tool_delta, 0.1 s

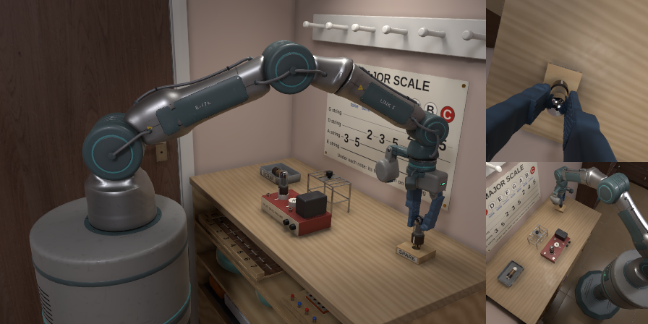R 436 533 1024, 1 100 -1, -56 1 83, 25. Base. Camera 1483, 0 34 94, 100 1 0

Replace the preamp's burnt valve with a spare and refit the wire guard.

R504506462500500500476 B500500500
